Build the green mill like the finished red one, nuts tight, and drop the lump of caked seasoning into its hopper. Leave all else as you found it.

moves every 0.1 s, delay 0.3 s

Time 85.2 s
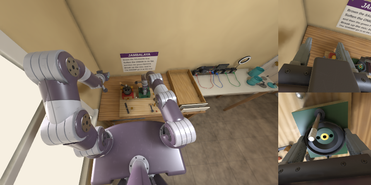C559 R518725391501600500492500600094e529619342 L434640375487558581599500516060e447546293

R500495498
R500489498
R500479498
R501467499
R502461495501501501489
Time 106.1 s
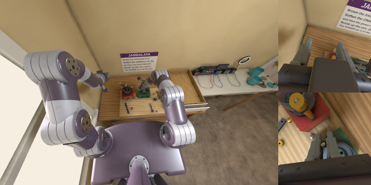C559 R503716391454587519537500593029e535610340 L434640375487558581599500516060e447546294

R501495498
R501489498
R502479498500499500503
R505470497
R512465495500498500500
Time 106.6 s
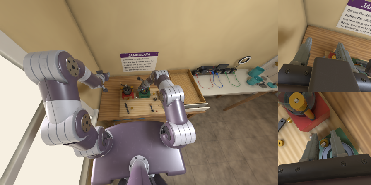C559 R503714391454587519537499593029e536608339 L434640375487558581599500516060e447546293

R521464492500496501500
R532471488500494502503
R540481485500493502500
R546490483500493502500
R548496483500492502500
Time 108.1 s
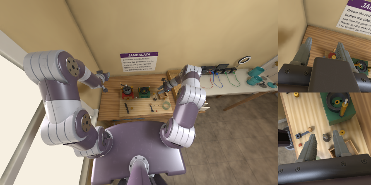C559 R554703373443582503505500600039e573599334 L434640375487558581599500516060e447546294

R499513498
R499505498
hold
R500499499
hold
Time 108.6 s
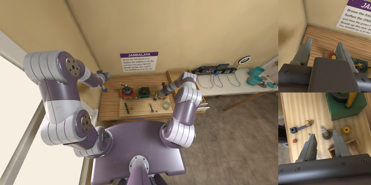C559 R555714372441581499499500600039e575611335 L434640375487558581599500516060e447546293

R498501499
R494504499
R489510499
R483515499
R481517499
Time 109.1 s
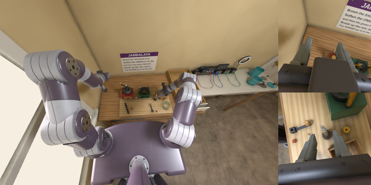C559 R554715372441581500499500600039e574611335 L434640375487558581599500516060e447546294

R483516499
R488511499
R492507499
R497503499
hold
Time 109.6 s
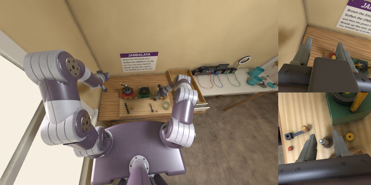C559 R546723372441581499499500600039e569618337 L434640375487558581599500516060e447546293

hold
R499499499500500500460
hold
hold
hold
hold
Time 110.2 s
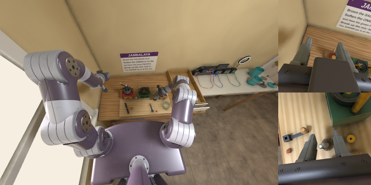C559 R545724373441581499499500600016e569619337 L434640375487558581599500516060e447546294

hold
R500495499
R500491499
R500485499
R499480499
R497475498
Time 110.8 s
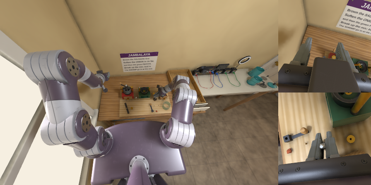C559 R545723372441581499499500600012e569617337 L434640375487558581599500516060e447546293

R493471497500501500500
R485468496500504500500
R477466497500506500500
R470465501500507500500
R465465507500508500500
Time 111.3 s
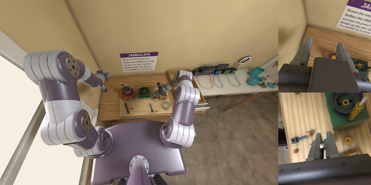C559 R542710372442581502502500600012e566604336 L434640375487558581599500516060e447546293

R464466516500509501500
R466469524500509501500
R469472530501509501500
R471475533501509500500
R476484529501508500500
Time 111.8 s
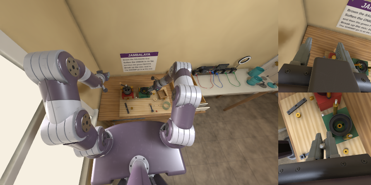C559 R526693378443581510517500599012e555588335 L434640375487558581599500516060e447546294

R482496523500506500500
R490512514500504501500
R496523507
R500528502501501500500
R501527499
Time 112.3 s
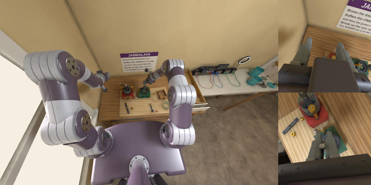C559 R514688392444581517529500596012e547589337 L434640375487558581599500516060e447546293

R501521498
R501513498
R501506498
hold
hold
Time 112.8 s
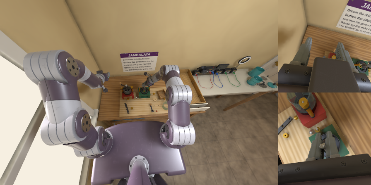C559 R514701393444581518530499596012e546600339 L434640375487558581599500516060e447546293

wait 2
R501500499
R501503498
R501507498
R501509498
R501508499
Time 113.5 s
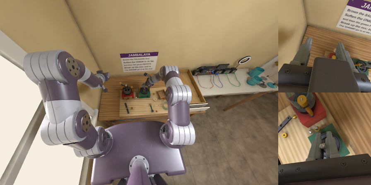C559 R514702393444581518530499595012e547601339 L434640375487558581599500516060e447546293

R500507499
R500505499
R500504498
R500503498
R500501498
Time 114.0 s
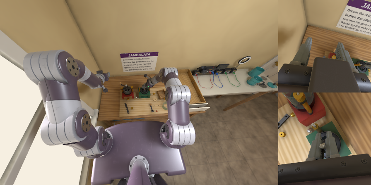C559 R514707393444581518530499595012e547605340 L434640375487558581599500516060e447546293

hold
R500499499
hold
hold
R501499499
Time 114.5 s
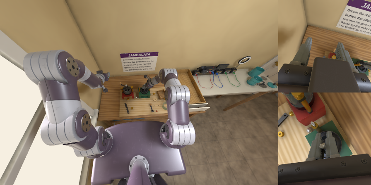C559 R514708392444581518530499595012e547606340 L434640375487558581599500516060e447546293

R501500499
R500501498
R500502498
R500502498
R500501499
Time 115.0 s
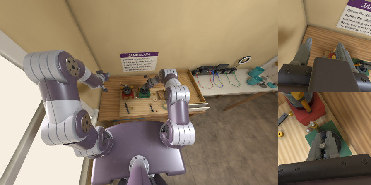C559 R514709393444581518530499595012e547607340 L434640375487558581599500516060e447546293

hold
hold
hold
R500500499500500500522
hold
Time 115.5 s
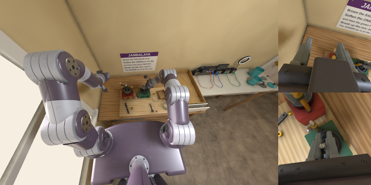C559 R514710393444581518530499595012e547608340 L434640375487558581599500516060e447546294

hold
hold
R500496498
R500489498
R500478499501500500506
R500467499500501500500
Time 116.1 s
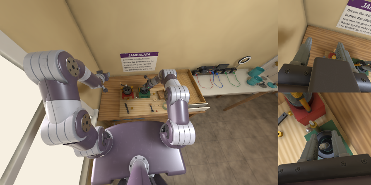C559 R514710393444581518530499595034e547608340 L434640375487558581599500516060e447546293

R503460497500503500510
R508460494500505500500
R516466488500507500510
R526478480499509500500
R535488475499511500509
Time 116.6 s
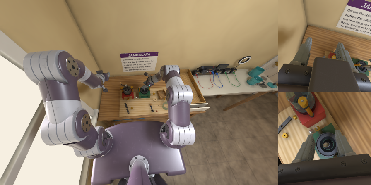C559 R515696392445581521533498594049e548592337 L434640375487558581599500516060e447546293

R541496471499511499500
R543501469499511499510
R542503468499511500500
R540508470499511499509
R539516471499511499500e525505489
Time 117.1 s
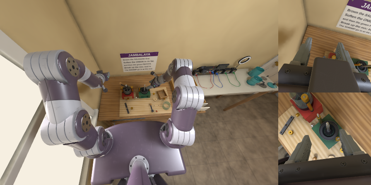C559 R532688381450581530549499587078e557580328 L434640375487558581599500516060e447546294

R538523472499512499507e526512493
R537529473499512499500e525520492 Le500501501
R536531475500512499500
R535531475500511499500
R535531474499511499500
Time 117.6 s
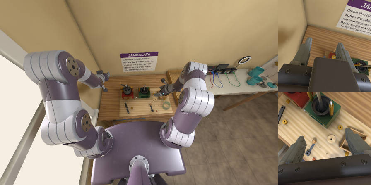C559 R552695366457582539566499575094e570584322 L434640375487558581599500516060e447546294

R535532474499512499500
R534531475499512499500
R531528477499510499500
R525523481500508499500
R517515487500506499500
